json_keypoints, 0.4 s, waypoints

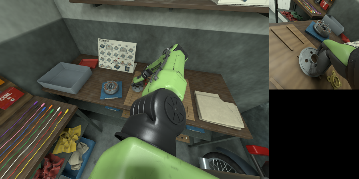R 278 -577 19, 0 0 -100, 91 42 0, 20, tips 17 22 106, 17 70 107, 6 44 68, -10 40 60. Base. Head -66 52. Camera 80 -69 681, 25 -56 -79, -91 -41 0
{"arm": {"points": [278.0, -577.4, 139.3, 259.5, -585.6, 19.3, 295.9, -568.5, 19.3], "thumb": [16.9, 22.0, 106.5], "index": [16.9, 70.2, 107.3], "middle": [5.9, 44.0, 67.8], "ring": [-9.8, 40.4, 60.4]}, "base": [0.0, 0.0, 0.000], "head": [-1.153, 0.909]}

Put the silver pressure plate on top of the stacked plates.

{"arm": {"points": [277.8, -578.3, 157.0, 265.8, -582.9, 37.0, 289.2, -571.5, 37.0], "thumb": [17.4, 27.3, 105.0], "index": [17.8, 63.8, 105.3], "middle": [6.9, 44.0, 63.8], "ring": [-9.8, 41.4, 56.3]}, "base": [-0.1, 0.0, -0.001]}
